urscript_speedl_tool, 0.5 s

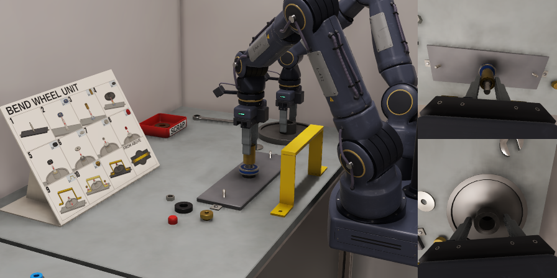R 248 631 1953, 0 100 0, 45 0 89, 73. L 104 575 1587, 0 100 -1, 45 1 89, 31. Base. Camera 1527, 0 33 94, 100 1 0

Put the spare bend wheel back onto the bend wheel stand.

speedl(in_tool([0.001, -0.001, 0.000, 0.01, 0.00, 0.00]), a=5) # right
rq_move(151) # right
speedl(in_tool([-0.001, 0.000, 0.021, 0.00, 0.00, 0.00]), a=5) # left
rq_move(204) # left
set_base([0.000, 0.000, 0.000])
